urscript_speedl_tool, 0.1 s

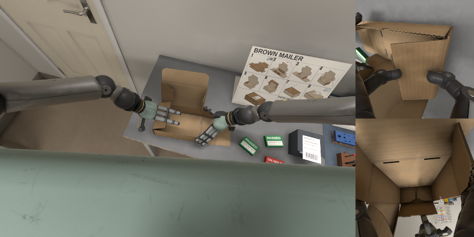R 115 761 309, -70 70 10, -17 -2 -99, 126, tips 0 -92 135, 23 92 138, 0 87 141, -23 88 139. L -77 717 326, 51 86 5, -84 48 26, 38, tips 0 28 129, 23 -101 131, 0 -28 131, -23 -100 132. Base. Head 3 66. Camera 822, 0 91 41, 100 0 0

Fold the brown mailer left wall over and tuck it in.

speedl(in_tool([-0.005, 0.001, 0.004, 0.00, 0.00, 0.00]), a=5) # right
rq_move(0) # right
set_thumb([0.000, 0.000, 0.000]) # right
set_index([0.000, -0.014, 0.005]) # right
set_middle([0.000, 0.022, -0.014]) # right
set_ring([0.000, 0.000, 0.000]) # right
speedl(in_tool([-0.008, 0.132, -0.119, 0.65, 0.05, -0.05]), a=5) # left
rq_move(176) # left
set_thumb([0.000, 0.000, 0.000]) # left
set_index([0.000, 0.000, 0.000]) # left
set_middle([0.000, 0.000, 0.000]) # left
set_ring([0.000, 0.000, 0.000]) # left
set_base([0.000, 0.000, 0.00])
set_head([0.00, 0.00])
